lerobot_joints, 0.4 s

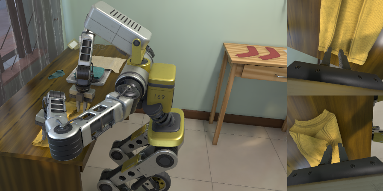R joints 123 2 -119 117 -76 55 14, 313 21 778, 13 0 -99, -99 -1 -13, 20. L joints 102 72 -107 135 73 -76 -24, 369 255 782, 29 1 -96, -96 -1 -29, 22. Torso joints 243. Base. Camera -110 984 1484, 10 -85 -51, -99 -15 5
{"right_j1.pos": 123.0, "right_j2.pos": 1.7, "right_j3.pos": -119.1, "right_j4.pos": 117.0, "right_j5.pos": -76.4, "right_j6.pos": 54.9, "right_j7.pos": 13.8, "right_grip.pos": 18, "left_j1.pos": 102.0, "left_j2.pos": 71.9, "left_j3.pos": -106.9, "left_j4.pos": 135.1, "left_j5.pos": 73.1, "left_j6.pos": -76.3, "left_j7.pos": -23.8, "left_grip.pos": 20, "t1.pos": 243.5, "forward.pos": 0.0, "left.pos": 0.0, "turn_left.pos": 0.0}

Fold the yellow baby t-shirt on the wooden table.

{"right_j1.pos": 124.7, "right_j2.pos": 1.9, "right_j3.pos": -116.8, "right_j4.pos": 120.4, "right_j5.pos": -75.2, "right_j6.pos": 55.5, "right_j7.pos": 16.6, "right_grip.pos": 18, "left_j1.pos": 103.8, "left_j2.pos": 67.8, "left_j3.pos": -104.3, "left_j4.pos": 128.3, "left_j5.pos": 90.4, "left_j6.pos": -84.2, "left_j7.pos": -29.4, "left_grip.pos": 20, "t1.pos": 243.5, "forward.pos": -0.2, "left.pos": 0.0, "turn_left.pos": 0.0}
